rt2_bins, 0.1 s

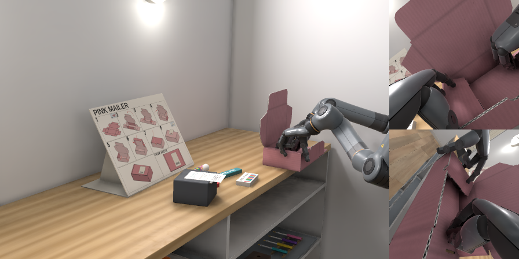R 603 -188 871, 37 -4 -93, 33 94 8, 0, tips 16 41 123, 24 55 124, 6 52 125, -13 51 120. L 557 -9 910, 23 -6 -97, -97 -1 -22, 79, tips 16 25 116, 29 -101 124, 6 -40 65, -13 -51 117. Base. Camera -73 1748 1406, 50 -84 -22, -86 -52 2

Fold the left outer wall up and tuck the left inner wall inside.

0 128 128 129 128 128 128 255 128 128 128 128 129 128 128 128 128 128 128 128 125 128 127 134 136 135 67 128 128 128 128 128 128 128 128 128 128 129 128 128 128 128
